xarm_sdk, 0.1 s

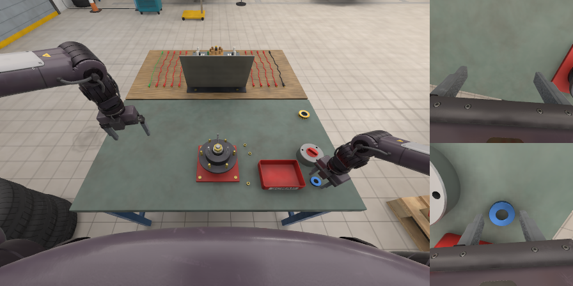R 383 -461 28, 0 0 -100, -92 -40 0, 58. L 494 320 216, 0 0 -100, 18 -98 0, 110. Base. Head 0 55. Camera 128 -1 685, 57 0 -82, 0 -100 0
right.set_servo_cartesian([382.8, -461.2, 28.4, 180.0, 0.1, -66.5])
right.set_gripper_position(448)
left.set_servo_cartesian([494.2, 320.1, 216.4, 180.0, 0.1, 10.5])
left.set_gripper_position(850)
base.move(0.0, 0.0, 0.0)
head.move(-0.1, 55.1)

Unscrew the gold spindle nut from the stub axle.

right.set_servo_cartesian([386.0, -444.3, 55.8, 179.9, 0.2, -70.5])
right.set_gripper_position(325)
left.set_servo_cartesian([493.4, 320.0, 216.8, 179.9, 0.0, 10.5])
base.move(0.0, -0.2, 0.0)
head.move(0.1, 55.1)
